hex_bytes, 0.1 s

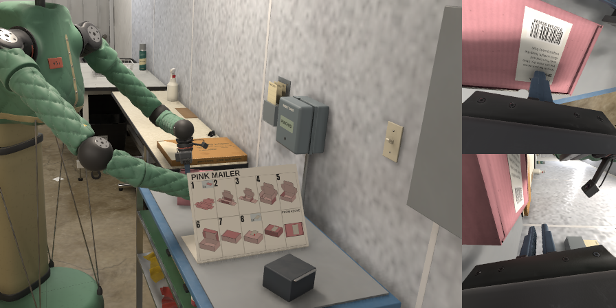R 3 776 1955, -5 0 100, -26 -97 -1, 12. L -132 801 1981, 14 98 -17, 5 -18 -98, 0. Base. Camera 893, 2 33 95, 100 -6 0

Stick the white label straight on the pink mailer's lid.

760881804800800800E3D8AF80280B800800800FFF800800800
